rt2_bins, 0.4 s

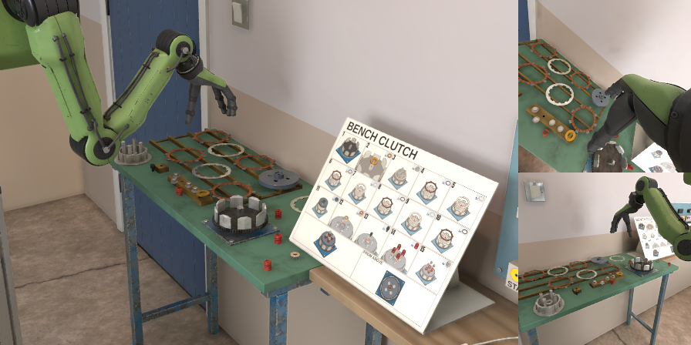R 470 -139 239, 0 0 -100, 100 6 0, 96, tips 15 -12 123, 21 106 124, 4 106 125, -13 107 122. Base. Camera -516 -1612 844, 57 72 -40, 79 -61 1

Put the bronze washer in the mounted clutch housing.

0 128 128 100 128 128 128 0 128 128 128 128 128 128 128 128 128 128 128 128 128 128 128
